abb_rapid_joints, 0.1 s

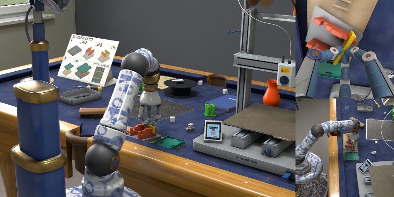R joints -16 33 22 79 -11 71 44, 505 270 67, -1 1 -100, 100 -9 -1, 2, tips 0 -13 145, 5 4 145, -5 4 146. Torso joints 327. Base. Camera -801 -1188 794, 63 71 -30, 75 -66 1
MoveAbsJ [-16.4,32.6,22.0,79.2,-11.3,70.6,44.0], vmax, fine, tool0;
g_MoveTo 1.5;
Set_thumb [0.0,-13.2,145.2];
Set_index [4.6,4.4,144.8];
Set_middle [-5.1,4.3,145.8];
Set_torso [327.3];
Set_base [0.0,0.0,0.0];

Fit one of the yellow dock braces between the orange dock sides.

MoveAbsJ [-16.4,32.5,22.0,79.0,-11.2,70.7,44.0], vmax, fine, tool0;
g_MoveTo 0.0;
Set_thumb [0.0,-14.2,145.2];
Set_index [5.6,4.4,144.8];
Set_middle [-6.1,4.3,145.8];
Set_base [0.1,0.0,0.0];
